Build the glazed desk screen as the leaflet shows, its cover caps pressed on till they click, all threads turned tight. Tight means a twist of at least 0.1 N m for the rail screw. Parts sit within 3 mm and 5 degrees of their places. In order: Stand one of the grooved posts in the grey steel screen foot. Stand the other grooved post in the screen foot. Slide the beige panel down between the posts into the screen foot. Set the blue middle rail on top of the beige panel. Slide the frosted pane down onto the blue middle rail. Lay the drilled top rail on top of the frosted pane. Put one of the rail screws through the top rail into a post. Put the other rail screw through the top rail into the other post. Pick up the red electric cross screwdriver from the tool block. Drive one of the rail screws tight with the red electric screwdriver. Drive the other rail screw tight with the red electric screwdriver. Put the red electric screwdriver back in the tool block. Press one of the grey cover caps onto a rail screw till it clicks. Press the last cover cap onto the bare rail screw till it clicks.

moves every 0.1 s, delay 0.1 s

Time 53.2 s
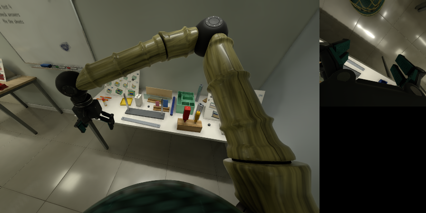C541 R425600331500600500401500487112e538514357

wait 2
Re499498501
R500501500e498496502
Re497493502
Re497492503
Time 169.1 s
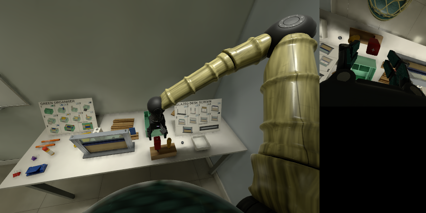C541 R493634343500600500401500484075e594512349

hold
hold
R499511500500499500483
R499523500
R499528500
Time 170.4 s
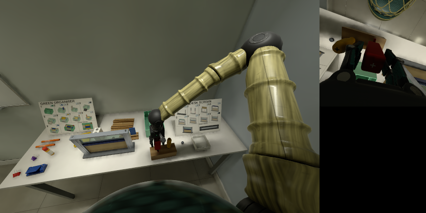C541 R493655343501600500401500484058e587523357

hold
R499500500
hold
hold
hold
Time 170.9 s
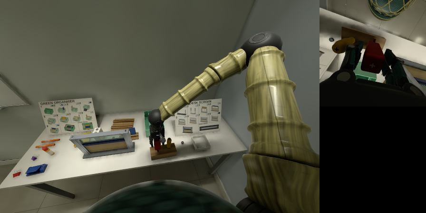C541 R493655343500600500401500484058e587523357

R500500500500500500460
R500500500500500500460
R500500500500500500460
R500500500500500500460
R500500500500500500490
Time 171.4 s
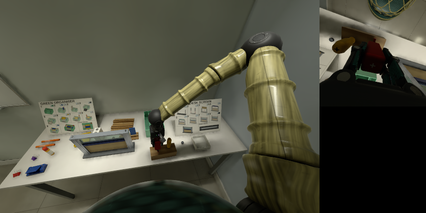C541 R493655343500600500401500484042e587523357

R500500500500500500490
R500500500500500500490
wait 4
R499492499
R499483500
R500473500
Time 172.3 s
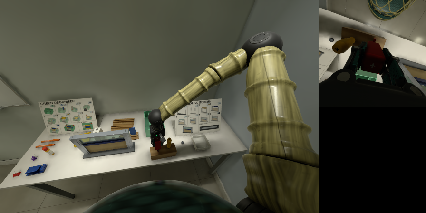C541 R493654343500600500401500484042e587523357

R500466499
R500461499
R497458500
R487457503
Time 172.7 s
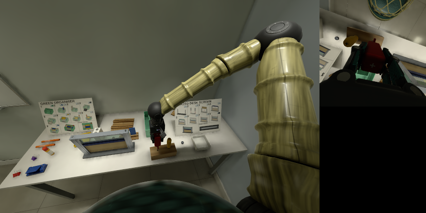C541 R493640343500600500401500484042e592515351

R475456506500501500500
R466457509
R461460510
R460461511
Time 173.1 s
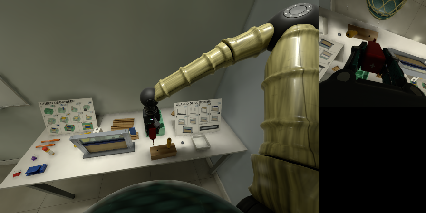C541 R484622346500600500401500485042e589506347

R460462511500501500500
R460463510
R459463510
R458464511
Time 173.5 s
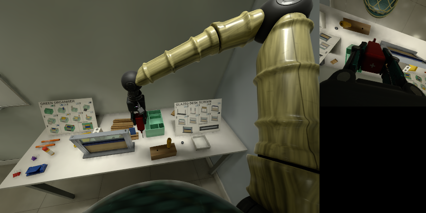C541 R467605350501600499401500485042e577500347

R457465511
R458470511500501501500
R461476510
R471490508
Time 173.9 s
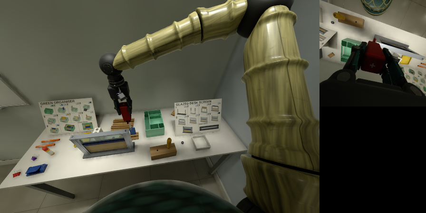C541 R449591355500600499401500486042e563497347

R481502505
R492505502e490499500
Re496497498
hold
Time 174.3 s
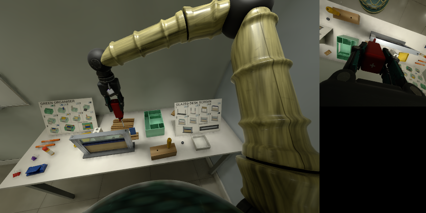C541 R440590357500600499401500486042e555498348

hold
hold
hold
hold
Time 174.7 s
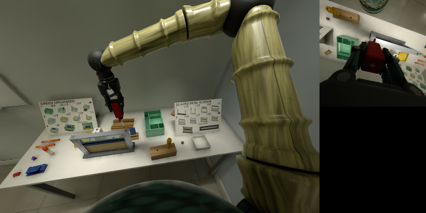C541 R440589358500600499401500486042e555497348

hold
R501509499501501500500
R501518499
R501518499
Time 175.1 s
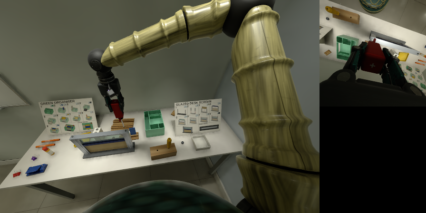C541 R440591358500600500401500487042e554497348

R500512500
R500507499
R500505499
R500504499
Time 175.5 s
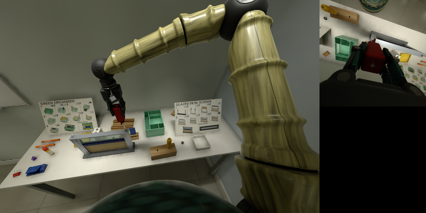C541 R440597357500600500401500487042e553500350

R500504500
hold
hold
hold
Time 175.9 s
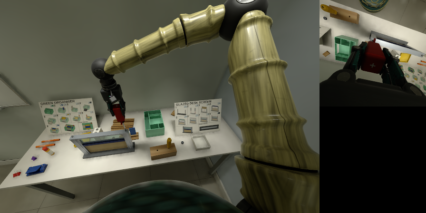C541 R440597357500600500401500487042e553500350

hold
hold
hold
hold
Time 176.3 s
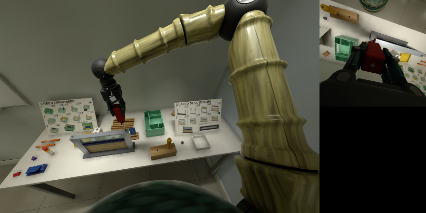C541 R440597357500600501401500487042e553500350

R500504500
R500505500
R500506500
hold
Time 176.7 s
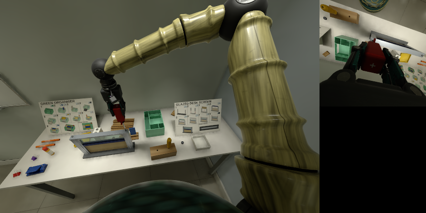C541 R440598358500600500401500487042e553500350

R500506500
hold
R500506500
hold
